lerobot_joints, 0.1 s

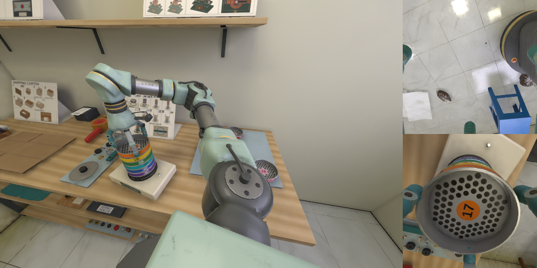R joints 99 63 -80 106 -131 134 90, 445 -363 208, 0 0 -100, 10 100 0, 113, tips 0 -68 147, 56 31 147, -54 30 147. L joints 21 120 -25 115 -92 92 -90, 281 518 214, 0 1 -100, 30 -95 -1, 142, tips 0 82 147, 71 -41 147, -71 -41 147. Torso joints 304. Base. Head -70 37. Camera 54 -82 554, 27 -75 -60, -94 -34 0
{"right_j1.pos": 99.1, "right_j2.pos": 62.8, "right_j3.pos": -80.1, "right_j4.pos": 105.8, "right_j5.pos": -131.1, "right_j6.pos": 134.3, "right_j7.pos": 90.2, "right_grip.pos": 80, "right_thumb_x.pos": 0.0, "right_thumb_y.pos": -68.1, "right_thumb_z.pos": 147.4, "right_index_x.pos": 56.1, "right_index_y.pos": 31.0, "right_index_z.pos": 147.1, "right_middle_x.pos": -53.5, "right_middle_y.pos": 30.3, "right_middle_z.pos": 147.1, "left_j1.pos": 20.9, "left_j2.pos": 120.3, "left_j3.pos": -25.1, "left_j4.pos": 115.2, "left_j5.pos": -92.5, "left_j6.pos": 92.4, "left_j7.pos": -89.7, "left_grip.pos": 100, "left_thumb_x.pos": 0.0, "left_thumb_y.pos": 82.0, "left_thumb_z.pos": 146.6, "left_index_x.pos": 71.1, "left_index_y.pos": -41.0, "left_index_z.pos": 146.5, "left_middle_x.pos": -71.1, "left_middle_y.pos": -41.0, "left_middle_z.pos": 146.5, "t1.pos": 303.8, "forward.pos": 0.0, "left.pos": 0.0, "turn_left.pos": 0.0, "pan.pos": -69.9, "tilt.pos": 36.6}

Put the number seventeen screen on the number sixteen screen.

{"right_j1.pos": 98.6, "right_j2.pos": 62.9, "right_j3.pos": -80.0, "right_j4.pos": 105.8, "right_j5.pos": -131.2, "right_j6.pos": 133.8, "right_j7.pos": 90.3, "right_grip.pos": 69, "right_thumb_x.pos": 0.0, "right_thumb_y.pos": -56.5, "right_thumb_z.pos": 148.8, "right_index_x.pos": 39.1, "right_index_y.pos": 21.0, "right_index_z.pos": 148.0, "right_middle_x.pos": -37.5, "right_middle_y.pos": 20.4, "right_middle_z.pos": 147.0, "left_j1.pos": 20.8, "left_j2.pos": 120.3, "left_j3.pos": -25.1, "left_j4.pos": 115.2, "left_j5.pos": -92.5, "left_j6.pos": 92.4, "left_j7.pos": -89.7, "left_grip.pos": 100, "left_thumb_x.pos": 0.0, "left_thumb_y.pos": 82.0, "left_thumb_z.pos": 146.6, "left_index_x.pos": 71.1, "left_index_y.pos": -41.0, "left_index_z.pos": 146.5, "left_middle_x.pos": -71.1, "left_middle_y.pos": -41.0, "left_middle_z.pos": 146.5, "t1.pos": 303.8, "forward.pos": 0.0, "left.pos": 0.0, "turn_left.pos": 0.0, "pan.pos": -69.8, "tilt.pos": 36.6}
